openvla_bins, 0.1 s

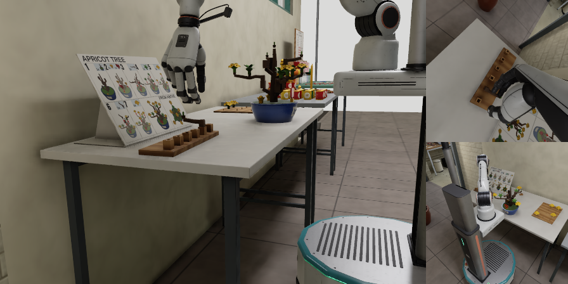R -49 -153 1124, 17 75 64, -36 65 -67, 38, tips 22 37 177, 34 96 178, 9 96 178, -14 57 94, -30 55 84. Base. Camera 945, -2 -98 -19

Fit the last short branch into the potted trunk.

122 138 123 130 124 126 70 128 128 128 128 128 128 128 128 128 128 128 128 128 128 128 128 128 128
